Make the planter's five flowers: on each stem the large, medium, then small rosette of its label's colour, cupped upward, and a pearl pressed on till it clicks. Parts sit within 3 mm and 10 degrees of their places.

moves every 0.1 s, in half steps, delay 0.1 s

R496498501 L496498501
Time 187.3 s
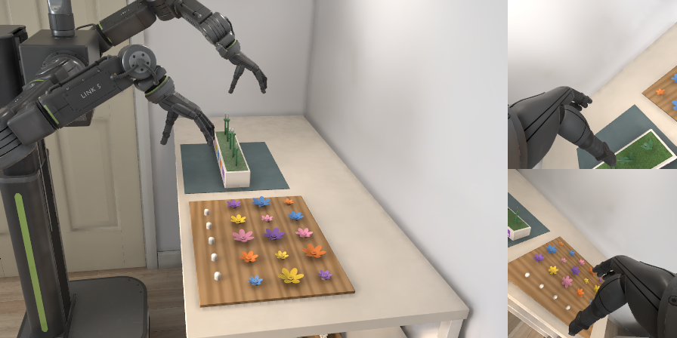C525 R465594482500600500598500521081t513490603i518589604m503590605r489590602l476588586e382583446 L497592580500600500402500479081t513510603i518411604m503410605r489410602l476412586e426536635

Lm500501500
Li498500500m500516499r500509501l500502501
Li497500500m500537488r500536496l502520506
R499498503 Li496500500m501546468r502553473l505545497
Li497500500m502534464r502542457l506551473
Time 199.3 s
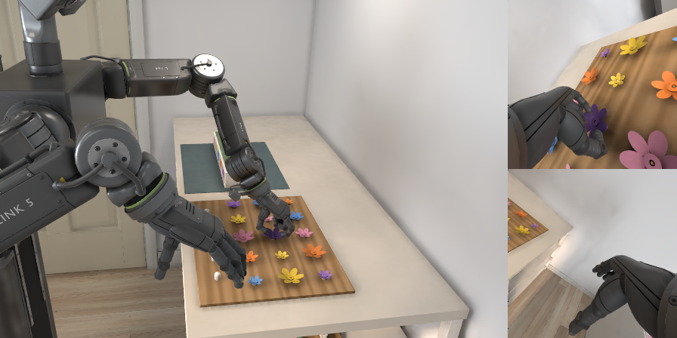C525 R485594366500600500600500509081t513490603i518589604m503590605r489590602l476588586e398583341 L518661492500600501405499530021t514484591i514438592m505463558r492466553l482467547e467576556

L489452529499496498500e482460529
L481440549498494501500
L474434572498490501500r500499499l500499499e455460566
L466434592500486500500e433472590
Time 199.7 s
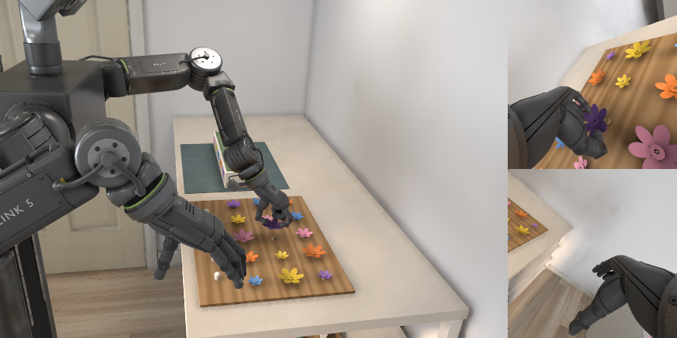C525 R485594366500600500600500509081t513490603i518589604m503590605r489590602l476588586e399584341 L517655496500600500404500529021t514484591i514438592m505464556r492467551l482467546e465571560

L459438609500482500500e422478594
L456444618500478500500
L454444621500476500500e405486587
L453448624501474502500e394498586
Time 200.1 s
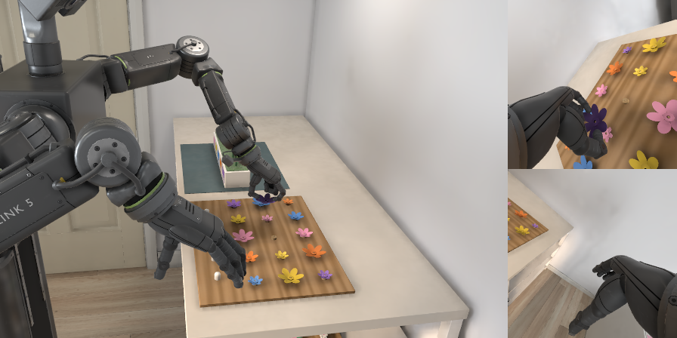C525 R485594366500600500600500509081t513490603i518589604m503590605r489590602l476588586e398583341 L511645511500600500402500520021t514484591i514438592m505464556r492466550l482466545e453567575

L453448624501472502500
L454448625501472502500
L454448625501472502500
L454448625500472500500
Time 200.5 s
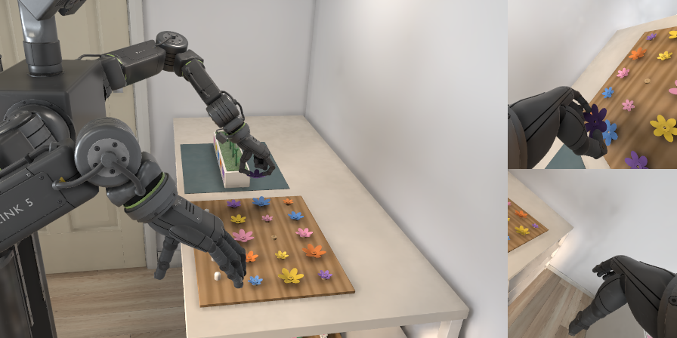C525 R485594366500600500600500509081t513490603i518589604m503590605r489590602l476588586e398583341 L504637531500600500400500506021t514484591i514438592m505464556r492466550l482466545e436567588

L456448625500474500500
L455448623502474499500
L456452620503478501500
L456458614503482501500
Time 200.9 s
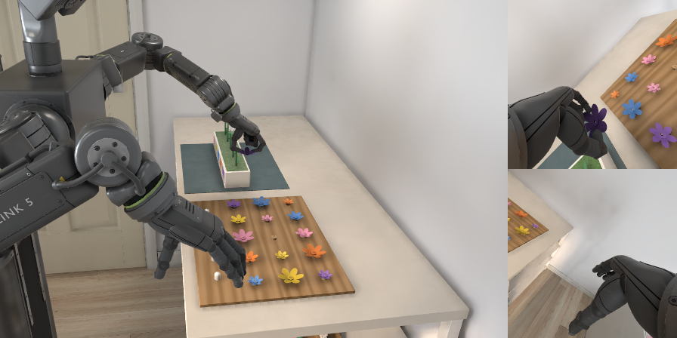C525 R485594366500600500600500509081t513490603i518589604m503590605r489590602l476588586e398583341 L498628551500600499400500491021t514484591i514438592m505464556r492466550l482466545e416569596

L462466601501486502500
L467478585
L477488563
L484496541
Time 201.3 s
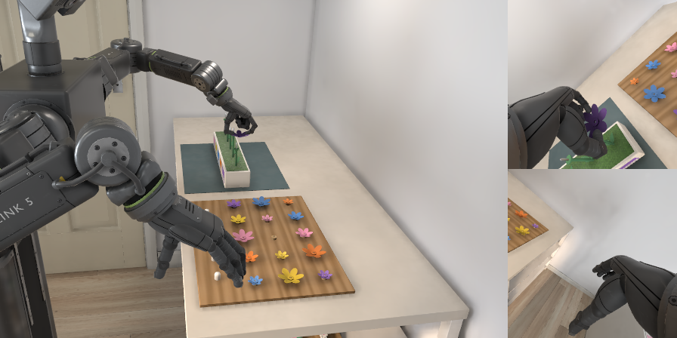C525 R485594366500600500600500509081t513490603i518589604m503590605r489590602l476588586e398583341 L492622567500600500402500483021t514484591i514438592m505464556r492466550l482466545e401574598

L491498524
hold
hold
L496500501
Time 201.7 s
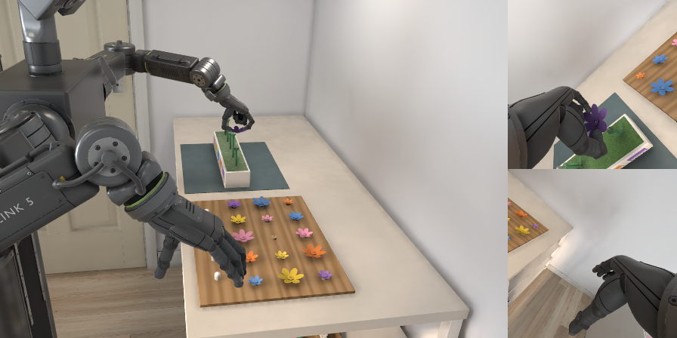C525 R485594366500600500600500509081t513490603i518589604m503590605r489590602l476588586e399583341 L490622573500600500402500482021t514484591i514438592m505464556r492466550l482466545e398576599

hold
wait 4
L499498498
hold
hold
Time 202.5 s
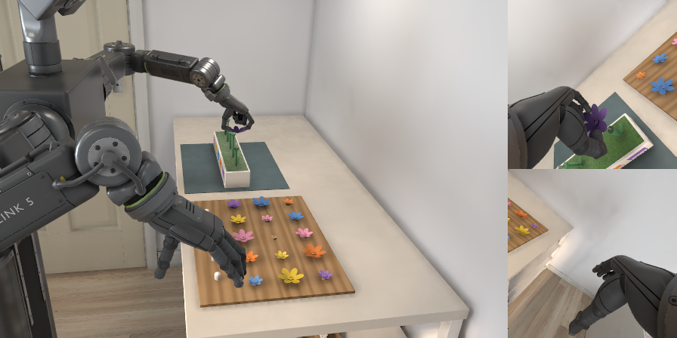C525 R485594366500600500600500509081t513490603i518589604m503590605r489590602l476588586e399583341 L490622573500600500402500482021t514484591i514438592m505464556r492466550l482466545e397576599

hold
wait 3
L496510501500498500500
L495522504
L495534504500496500500
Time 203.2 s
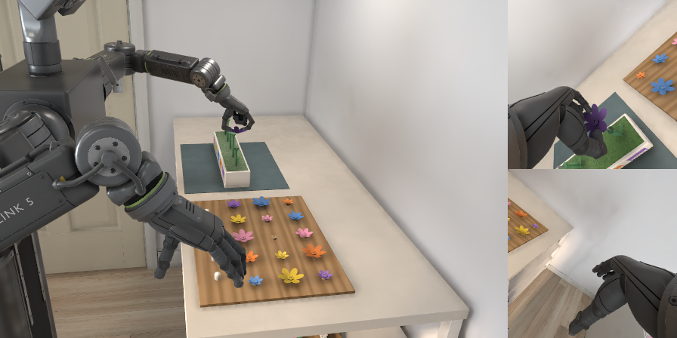C525 R485594366500600500600500509081t513490603i518589604m503590605r489590602l476588586e399583341 L490623573500600500402500481021t514484591i514438592m505464556r492466550l482466545e398576599

L495538504
L496534501
L496528501
L498518501
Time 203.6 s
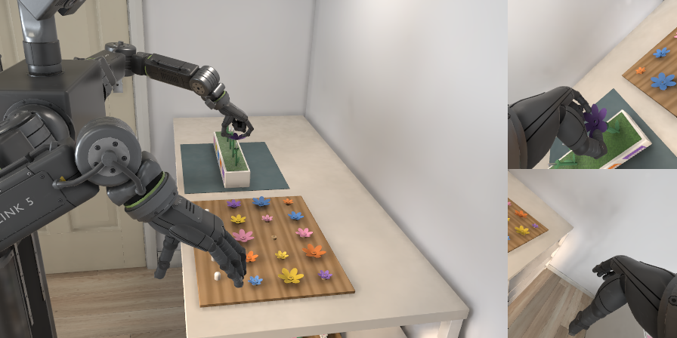C525 R485594366500600500600500509081t513490603i518589604m503590605r489590602l476588586e399583341 L490629573499600500402499480021t514484591i514438592m505464556r492466550l482466545e398577599

L498512501
hold
L497506499
L497506499
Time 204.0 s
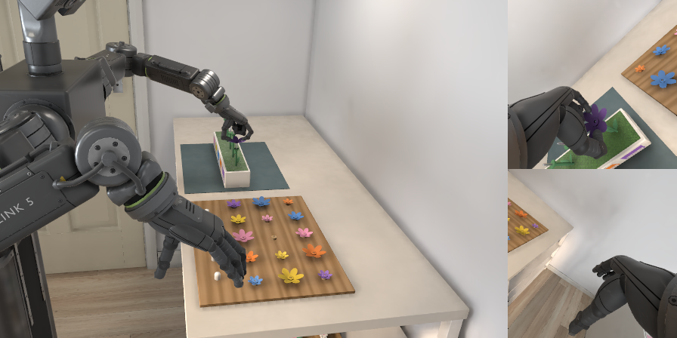C525 R485594366500600500600500509081t513490603i518589604m503590605r489590602l476588586e399583341 L490631573499600500402499480021t514484591i514438592m505464556r492466550l482466545e398577599

L497506499
hold
hold
hold
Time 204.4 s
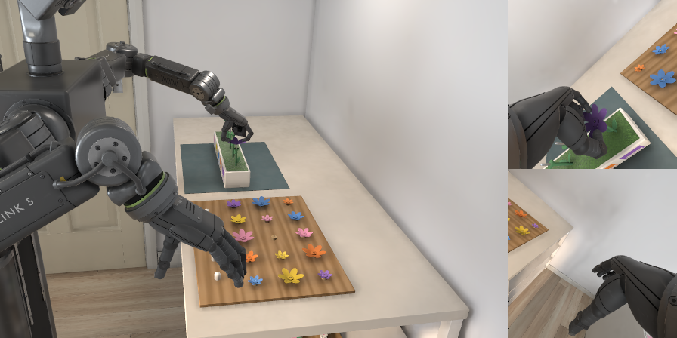C525 R485594366500600500600500509081t513490603i518589604m503590605r489590602l476588586e399583341 L490632573499600500402499480021t514484591i514438592m505464556r492466550l482466545e398577599

L498504501
L498510501
L498514501
L498516501
L498514501
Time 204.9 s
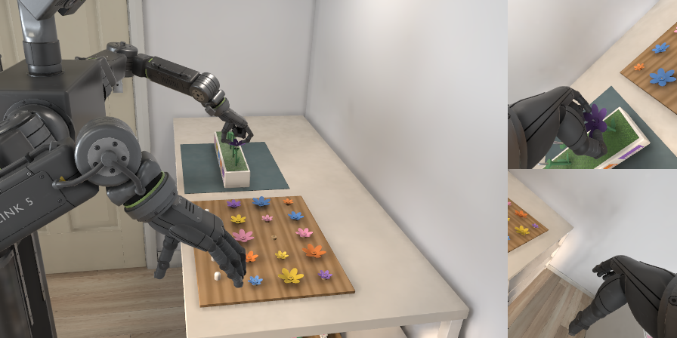C525 R485594366500600500600500509081t513490603i518589604m503590605r489590602l476588586e398583341 L490633573499600500402499480021t514484591i514438592m505464556r492466550l482466545e398577599

L497514499
hold
hold
hold
